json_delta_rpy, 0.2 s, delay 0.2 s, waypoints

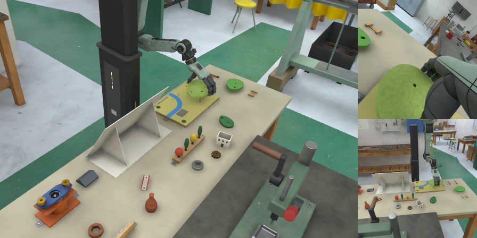R 156 -391 87, 1 -3 -100, 9 -100 3, 115, tips 20 -30 138, 28 142 138, 5 141 140, -16 136 139. Base. Camera -1216 -1277 1121, 63 47 -62, 64 -76 8

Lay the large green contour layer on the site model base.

{"arm": {"position": {"x": -2.4, "y": -0.9, "z": -7.7}, "rotation": {"roll": -0.4, "pitch": 1.3, "yaw": 0.0}, "thumb": {"thumb_x": -2.0, "thumb_y": 18.9, "thumb_z": 7.0}, "index": {"index_x": -1.1, "index_y": -16.0, "index_z": 6.0}, "middle": {"middle_x": 0.8, "middle_y": -8.6, "middle_z": 2.0}, "ring": {"ring_x": 0.9, "ring_y": -4.3, "ring_z": 1.5}}, "base": {"forward": 0.3, "left": 0.0, "turn_left": 0.0}}
